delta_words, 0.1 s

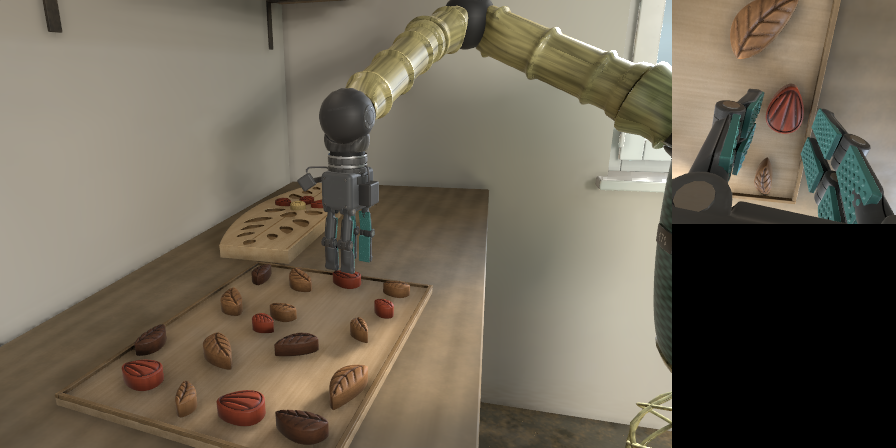R 16 299 811, 0 100 0, 52 0 85, 48. Base. Camera 362, -1 29 96, 100 2 0

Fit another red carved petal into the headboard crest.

R left 1 down 5 B500500500
